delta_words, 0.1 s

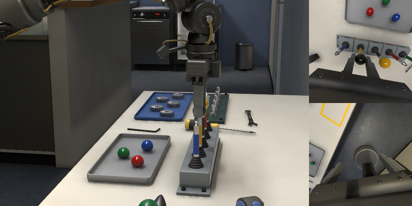R -401 184 951, 0 100 0, -82 0 -57, 110. L 101 297 1145, 0 100 0, 24 0 97, 31. Camera 456, 0 24 97, 100 1 0

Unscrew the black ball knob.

R right 0 L right 0 ccw 31 close 31
